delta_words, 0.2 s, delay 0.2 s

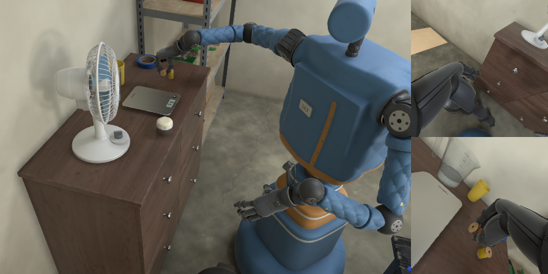R -135 817 1431, -9 99 15, -96 -12 24, 11, tips 16 29 124, 24 57 125, 6 57 124, -13 42 57. L 221 891 764, -24 65 72, 78 -32 54, 96, tips 17 13 122, 29 -106 123, 6 -107 125, -18 -107 121. Camera 1722, 5 64 77, 100 -7 0

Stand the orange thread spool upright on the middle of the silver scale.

R left 6 up 27 near 24 tipnear 14 cw 6 tipleft 7 close 11t502515496i499492497m500494498r500499500 L right 0 tipaway 0
